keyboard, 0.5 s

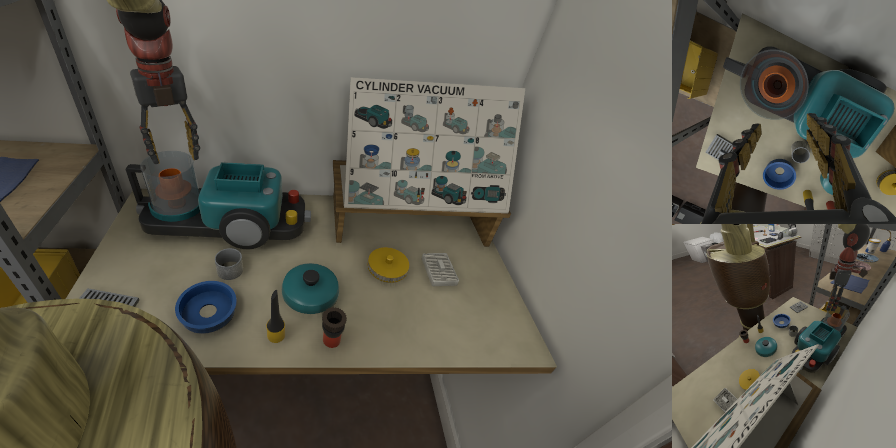R -332 461 751, -1 100 0, 87 1 49, 69. Camera 703, 5 65 76, 100 -8 0

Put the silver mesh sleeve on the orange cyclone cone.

> d81 f24 s82 e3 z10
